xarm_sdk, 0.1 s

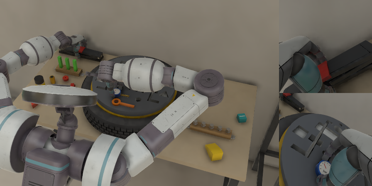R 622 0 184, 0 -1 -100, 100 4 0, 40, tips 22 27 153, 30 87 155, 5 87 155. L 1031 409 39, 24 0 -97, -97 0 -24, 68, tips 21 -14 153, 30 -102 155, 6 -102 155. Base. Camera -501 -511 1359, 68 23 -70, 32 -95 0
right.set_servo_cartesian([622.5, 0.4, 183.8, -180.0, 0.5, 92.1])
right.set_gripper_position(284)
right.move_thumb(22.2, 26.7, 153.2)
right.move_index(29.5, 86.7, 154.6)
right.move_middle(5.2, 87.1, 154.6)
left.set_servo_cartesian([1031.5, 409.0, 38.6, -166.1, 0.1, -90.3])
left.set_gripper_position(487)
left.move_thumb(21.2, -13.7, 153.4)
left.move_index(30.2, -102.2, 154.9)
left.move_middle(6.1, -102.2, 155.0)
base.move(0.0, 0.0, 0.0)

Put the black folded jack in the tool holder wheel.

right.set_servo_cartesian([622.5, 0.4, 183.8, -180.0, 0.4, 92.2])
right.set_gripper_position(179)
right.move_thumb(23.3, 57.7, 144.2)
right.move_index(29.3, 66.6, 149.3)
right.move_middle(5.8, 75.7, 151.2)
left.set_servo_cartesian([1032.6, 410.1, 40.3, -166.1, 0.1, -89.8])
left.set_gripper_position(424)
left.move_thumb(21.2, -20.7, 153.4)
left.move_index(30.2, -98.1, 154.9)
left.move_middle(6.1, -96.2, 155.0)
base.move(0.0, 0.1, 0.0)
